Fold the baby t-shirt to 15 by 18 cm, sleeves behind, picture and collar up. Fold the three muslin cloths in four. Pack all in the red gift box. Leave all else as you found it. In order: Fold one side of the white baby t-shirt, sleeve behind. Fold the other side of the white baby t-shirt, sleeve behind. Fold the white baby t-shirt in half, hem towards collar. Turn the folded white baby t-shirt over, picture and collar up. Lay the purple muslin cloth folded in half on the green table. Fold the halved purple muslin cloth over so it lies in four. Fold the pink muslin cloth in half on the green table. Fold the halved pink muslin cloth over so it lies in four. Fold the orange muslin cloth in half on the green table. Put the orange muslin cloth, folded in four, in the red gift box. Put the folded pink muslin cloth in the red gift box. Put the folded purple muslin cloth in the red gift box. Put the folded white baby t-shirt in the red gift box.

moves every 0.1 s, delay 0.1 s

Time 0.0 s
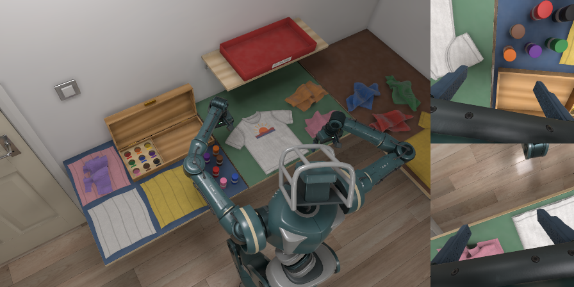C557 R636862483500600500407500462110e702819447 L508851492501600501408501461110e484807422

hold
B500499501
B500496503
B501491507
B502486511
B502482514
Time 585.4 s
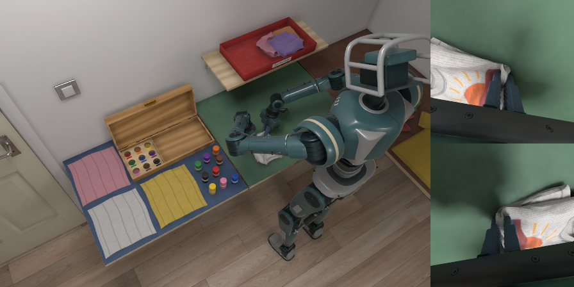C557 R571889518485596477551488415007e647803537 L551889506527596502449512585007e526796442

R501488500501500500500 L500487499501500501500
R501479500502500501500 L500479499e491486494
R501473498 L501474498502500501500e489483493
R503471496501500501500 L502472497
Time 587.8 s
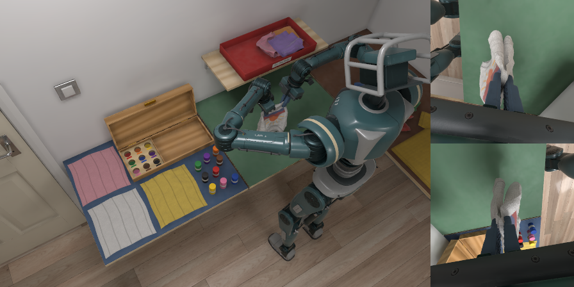C557 R582822515479597487552500414007e661772558 L562822503521597513448500586007e513767430

R503472508 L502471507
R502472507 L502472507
R501472508 L502472508e501485509
R501471508501500501500 L501471508501500501500
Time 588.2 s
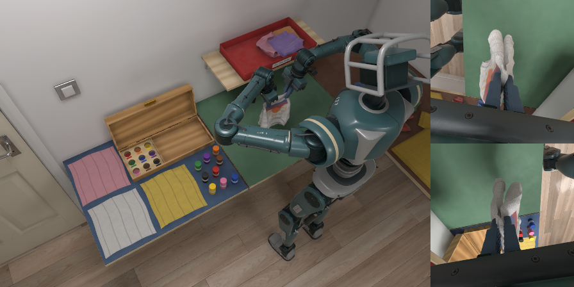C557 R583810518479597487552500414007e662766560 L563809506521597513449500586007e514762434

R501470508 L501471508
R501471508502500501500 L500471508501500501500
R499472510 L499471510502500501500
R498473510502500501500 L499472510502500501500
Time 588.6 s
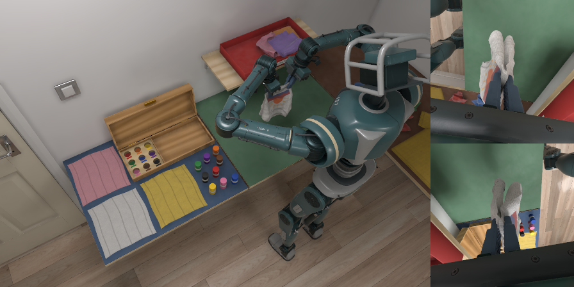C557 R584797521477597489552503414007e663759560 L563797509520597514448498586007e514756437

R498474510502500501500 L498474510502500501500
R497475511502500501500e500482499 L497475512502500501500
R496476513502500501500e500484499 L496477513502500502500
R493478516503500501500e499488499 L493478516502500502500
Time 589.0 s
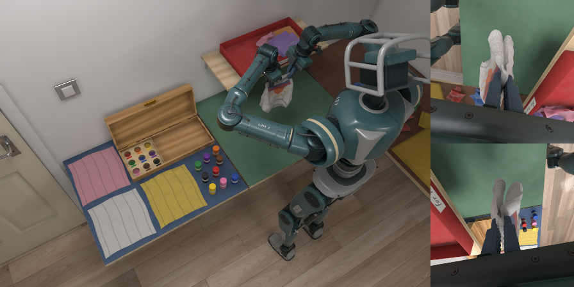C557 R583786526476597491552505414007e664753560 L562785514519597517448495586007e516751441

R492480518502500501500e497490498 L492480518502500501500
R492484516502500501500 L492484516502500501500
R494490512 L494490511
R497495506501500501500 L497495506
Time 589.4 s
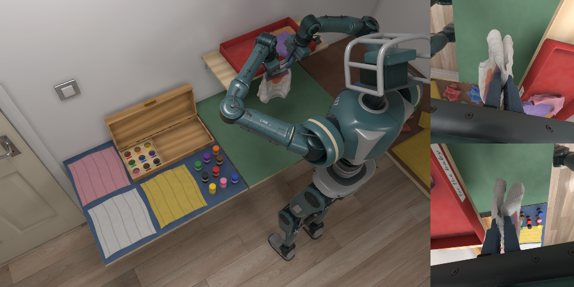C557 R580778533475597494552508415007e663748559 L560778521517597519449492585007e518747446

L499499502501500501500
hold
hold
hold
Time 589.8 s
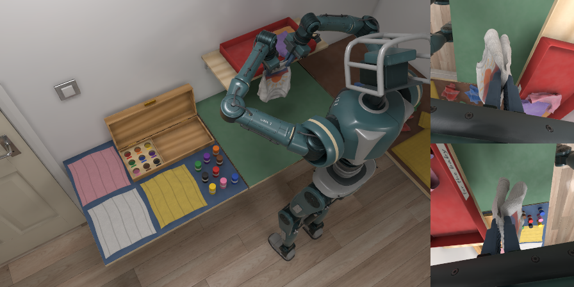C557 R579777534474596494551509415007e662748559 L559777522516597520449491585007e518747447

hold
hold
hold
hold
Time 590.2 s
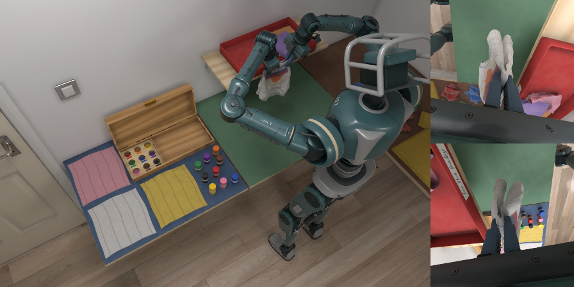C557 R579778534474596494551509415007e662748559 L559777522517597520449491585007e518747447

hold
hold
hold
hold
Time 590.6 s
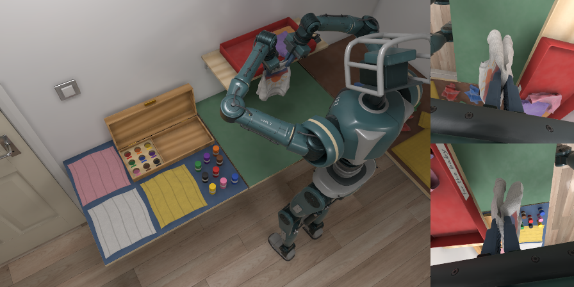C557 R579778534474596494551509415007e662748559 L559777522517597520449491585007e518747447

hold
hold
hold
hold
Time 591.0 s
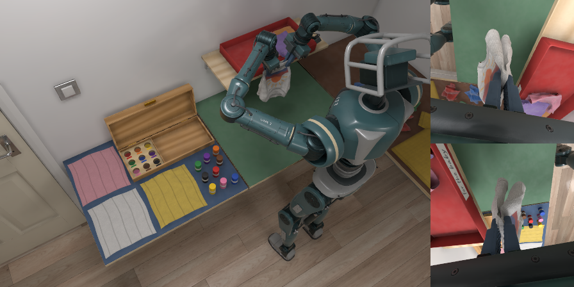C557 R579778534474596494551509415007e662748559 L559777522517597520449491585007e518747447

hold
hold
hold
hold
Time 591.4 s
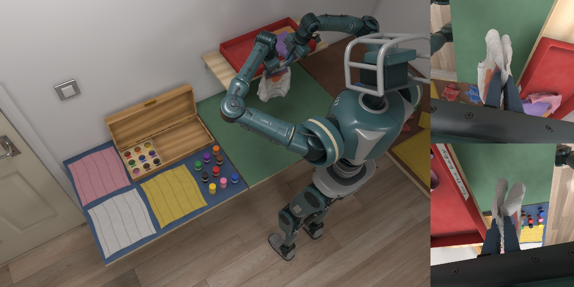C557 R579778534474596494551509415007e662748559 L559777522517597520449491585007e518747447

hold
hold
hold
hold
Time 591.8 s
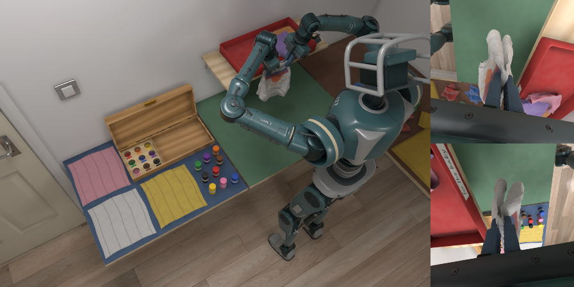C557 R579778534474596494551509415007e662748559 L559777522517597520449491585007e518747447

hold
R499500501
R498500503 L498500503
R496500506501500500500 L495500507e501497502
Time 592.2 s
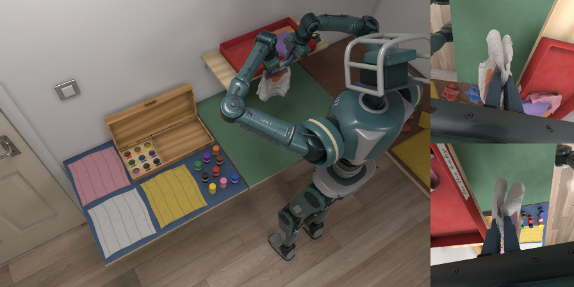C557 R579778534474596494551509415007e662748559 L559777522517597520449491585007e518747447

R494500510501500501500 L493500510501500500500
R492501513501500501500 L492500513502500501500
R491501514501500501500 L492501514
R491501514502500501500 L492502514501500501500
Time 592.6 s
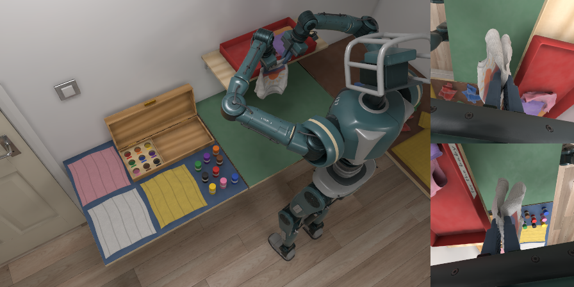C557 R577778539474596495551510415007e662748559 L556777526516596521449490585007e519746448

R492501513 L491502513502500501500
R492502513502500501500 L492502513
R492502513 L492502513502500501500
R492502514502500501500 L491502513
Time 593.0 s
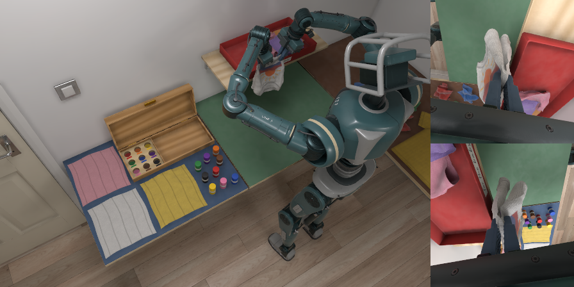C557 R573779544473596497551512415007e660749559 L553778532516596523449488585007e521747452

R492502513 L491502513502500501500
R491503513502500501500 L492503513502500502500
R491503513502500502500 L492503513502500502500
R492503513 L492503513502500501500
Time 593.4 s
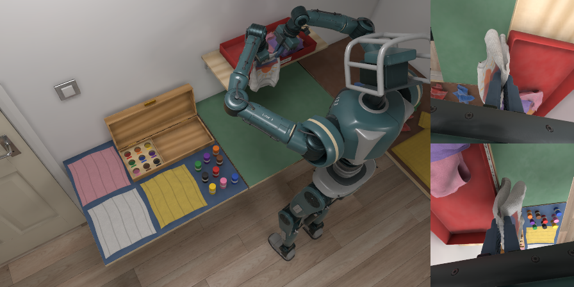C557 R569780550471596499551515415007e658749558 L549779538514596525449485585007e522747454

R493503514502500501500 L492503513502500501500
R492503513502500501500 L492503513502500501500e504497507
R491504513502500501500 L492504513502500502500
R492504513502500502500 L492504513503500502500
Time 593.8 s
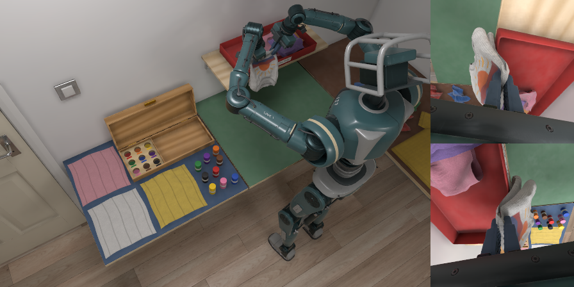C557 R566781556470595501551517416007e656750558 L546781544513595527449483584007e524747457

R492504513503500502500e497498499 L492505513
R492505513 L492505513503500501500
R492505513502500501500 L492505513503500502500
R492506513502500502500 L492505513503500502500
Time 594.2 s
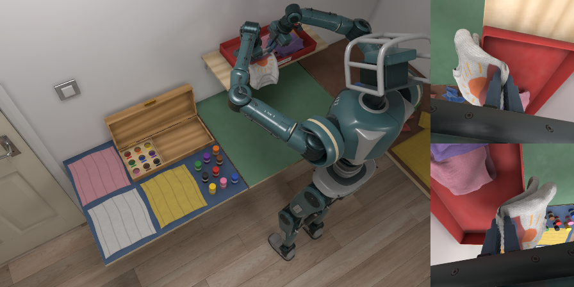C557 R563783561468595504551520416007e654750557 L543782548511595530450480584007e525748460

R492505513503500502500 L492505513
R492505513503500502500 L492506512502500502500
R492506512 L492506512503500502500
R492506512502500501500 L492506513503500502500
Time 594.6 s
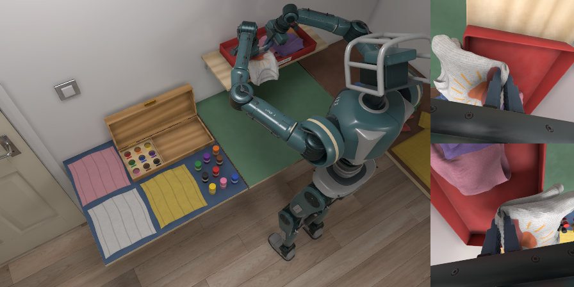C557 R560786567466594507550524417007e652751556 L539785554509594533450476583006e527749463

R493506512503500501500 L492506513502500501500
R493507512503501502500 L493507512502500501500
R492507513 L493506512503500502500
R492506513502500501500 L492506512503500502500
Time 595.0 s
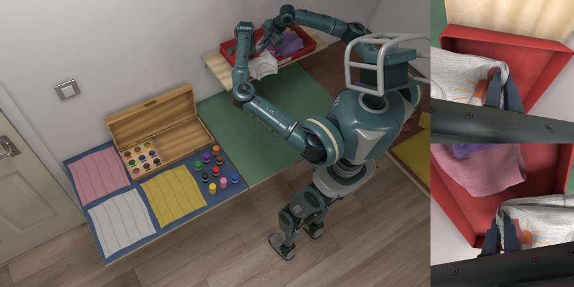C557 R557789572465593510549528417007e650753555 L536788560508593536451473583006e529751466

R492505512503500501500 L492507512
R492506512503500502500 L492507512502500501500
R493507512 L493506512502500502500
R493507512502500501500 L493506512502500502500
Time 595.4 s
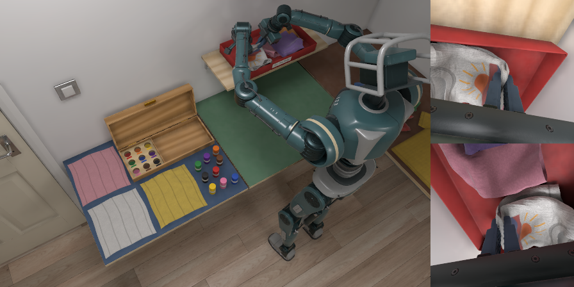C557 R553791577463592513549531418007e647754554 L533791565506592538451469582006e532753470

R494505510 L494505510502500501500
R496503506501500501500 L496503507
R498501503 L498501503
hold
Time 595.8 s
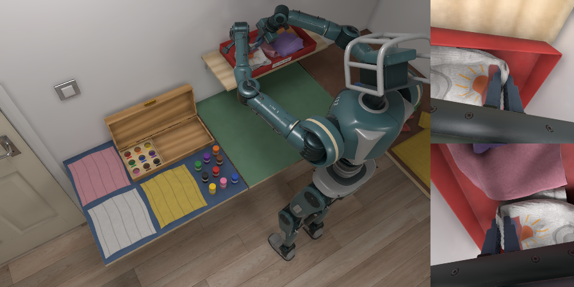C557 R551793581462592514549533419007e644755552 L531793569505592540452468581006e535754473

hold
L499500500
hold
hold
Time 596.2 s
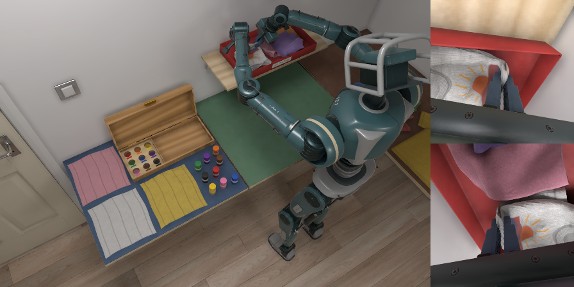C557 R551793581462591514548533419007e644755552 L531793569505592540452468581006e535754473

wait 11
R499501502 L499501502
R497502504501500500500 L497502504501500501500
R496504506 L496504506
R495505507502500501500 L495505507502500501500
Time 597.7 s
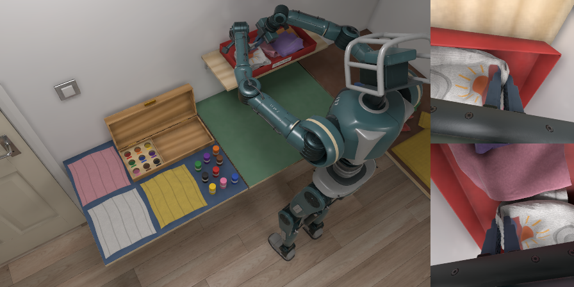C557 R551794582462591515548533419007e643755552 L530793570505591540452467581006e536754474

R495505508 L495505508502500501500
R495505509502500501500 L495505508502500501500
R494505508 L495505508502500501500
R494506507502500501500 L495506508502500501500
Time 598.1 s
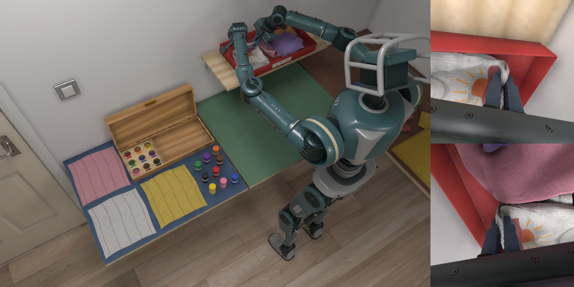C557 R549796585461591516548535420007e640756550 L528795573504591542452465580006e538755476

R495506508 L495505508502500502500
R495506508502500501500 L495505509
R495505508502500502500 L495505509502500501500
R495505507 L495506508502500501500
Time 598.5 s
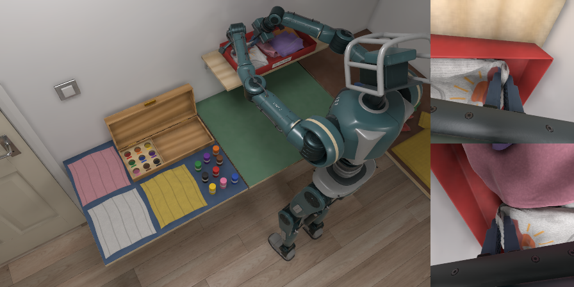C557 R547798588461590518548537420007e637757548 L526798576503590544453463580006e542756480

R496505506501500501500 L496505506
R497503504 L497503504501500501500
hold
R499500501501500500500
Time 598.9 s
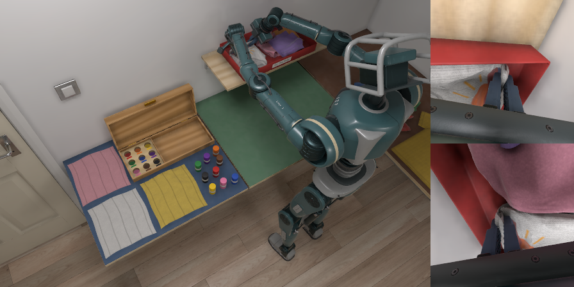C557 R545800591459589519547539421007e635758546 L525800579502589545453461579006e546757483

hold
L499501500
hold
R500501500500500500513 L500500501500500500514
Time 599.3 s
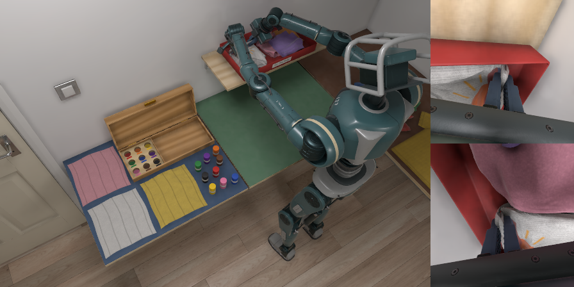C557 R545800591459589520547539421007e634758546 L525800579502589545453461579006e546757483

L500500501
hold
R500500500
hold
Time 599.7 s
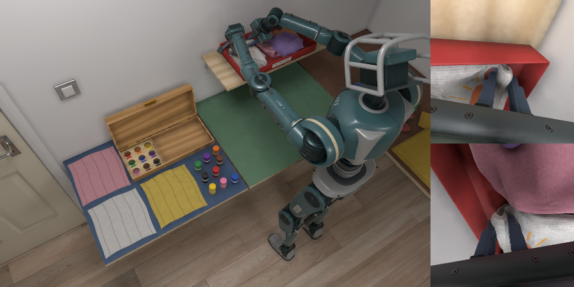C557 R545801591459589520547539421020e634758546 L525800579502589545453461579020e547757483

hold
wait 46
R499499501501500501500 L499499501501500501500
R498498503502500502500 L498498503503500502500
R498497504503500502500 L498497504503500502500
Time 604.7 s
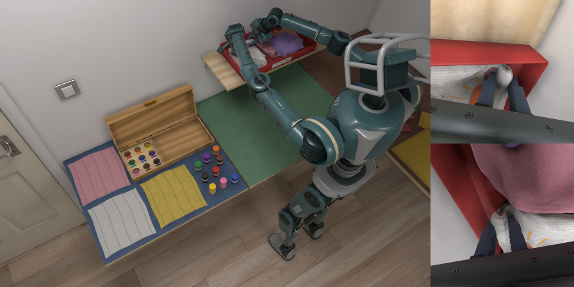C557 R545800591458588521547541422020e635758546 L524800579501589546453459579020e547757483

R497495504504500502500 L498495504503500502497
R498493503503500502500 L498493504503500501509
R499492503502500501500 L498492502503500501500
R499492502502500501500 L499492502502500501500
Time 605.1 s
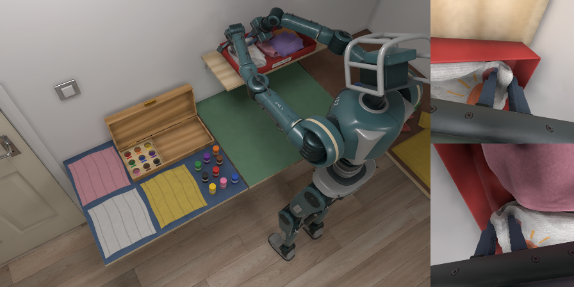C557 R544798593456586525546545423020e636758547 L523797581499586550454455577019e545757481

R499491501 L499492501501500501500
R500492501501500501500 L500492501501500501500
R500492501e502493501 L500491501
R500492500 L499491500
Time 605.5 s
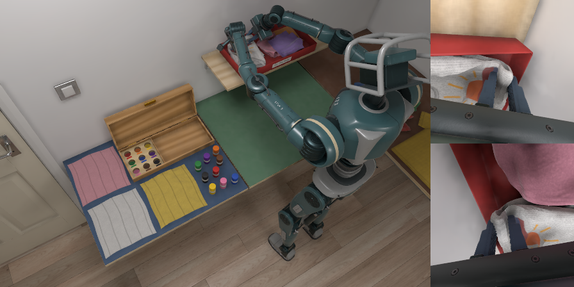C557 R543795593455585526545547424020e636756548 L523794581498585552455453576019e544755481

R500491500501500500500 L500492500501500500500
R499492500 L500492500
R499493501501500501500 L500492501
R500494500 L500494501
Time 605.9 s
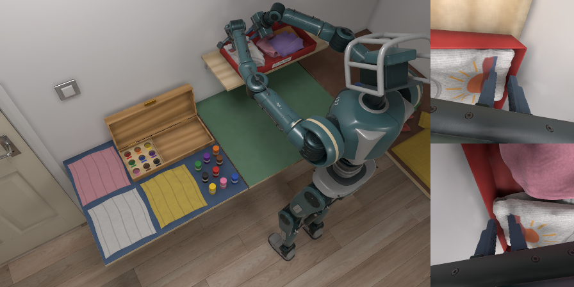C557 R543791594455585527545548425020e636754548 L523790581498585553455452575019e543754480

R501495500 L501496501
R500497500 L500497500
hold
hold
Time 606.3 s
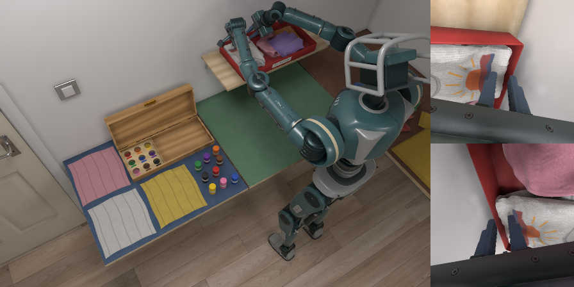C557 R543789594454584528545549425020e637753548 L523789581498585553455452575019e544753481

L500500500500500501500
hold
hold
hold
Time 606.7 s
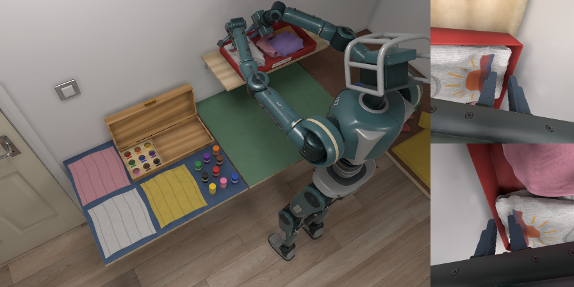C557 R543789594454584528545549425020e637753548 L523789581497585553455452575019e544753481

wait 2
R502495496498500499500 L502495496499500499500
R505488492497500498500 L505489492497500498500e496490496
R508482487496500497500 L508483487495500497500
R511482484494500496500 L510482483494500496500
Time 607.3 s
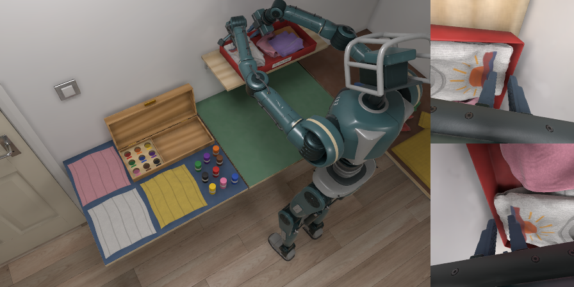C557 R545786591456586525546546424020e637752548 L524786579498586550454454576019e543751480

R512486482494500496500 L511486481494500496500
R512492480494500496500 L512491480494500496500
R513495478494500496500 L513494479494500496500
R515495477494500496500 L514496477494500496500
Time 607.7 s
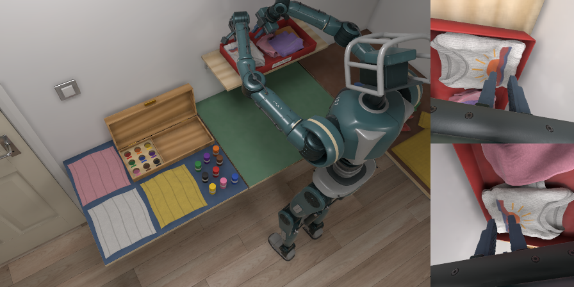C557 R549781583461590517548536420020e640748550 L529780571503590543452464580019e539747476

R516497476494500496500 L515497476494500496500
R516498476494500497500e514497508 L516497475494500496500e487496485
R515499475494500497500 L516498475494500497500
R516498475495500497500 L515499475495500497500
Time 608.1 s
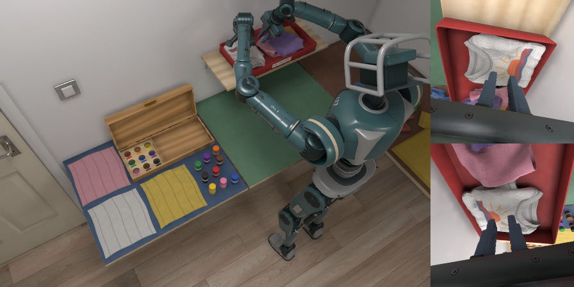C557 R556779573465593510549527417020e646748553 L535779561508593535450473583019e533746470

R516499474495500497500 L515499475496500497500
R515500475495500497500 L515500475496500497500
R515501476496499497500 L515500476496500497500
R515500476496499497500 L515500476496500497500
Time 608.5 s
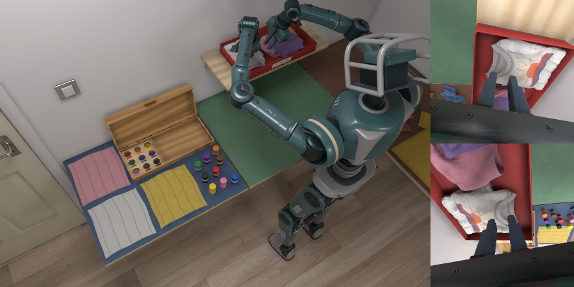C557 R562779562469595503550520416020e652748556 L542778550511595529449480584019e527746463

R515500476496500498500 L515500476496501498500
R515500476497500498500e510499504 L515500476496501498500e492497487
R515501476497500498500e510498504 L515500477497500498500
R515500476497500498500 L514500477497500498500
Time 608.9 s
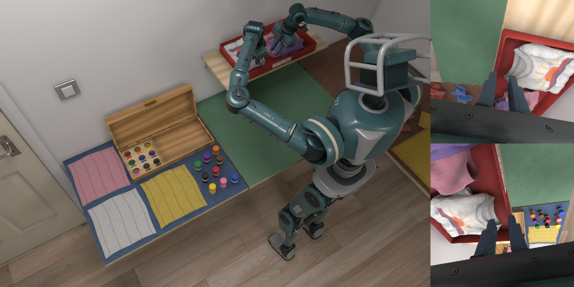C557 R568779552472596499551514415020e656749557 L548778539514596524449486585019e523747457

R515500476497500498500 L515500476497500498500
R514500477497500498500 L514500477497500498500
R512501481 L512500481
R508500487 L508500487
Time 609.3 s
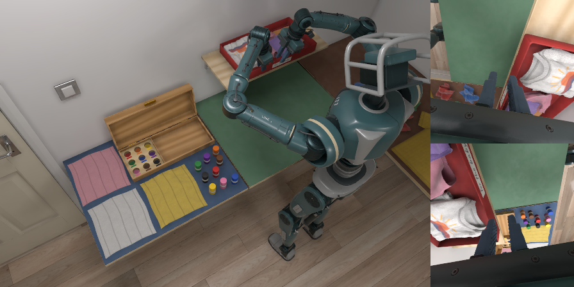C557 R574779541474596495551510415020e660749559 L554778529517596521449491585019e520747451

R504500494 L504500494
hold
hold
hold
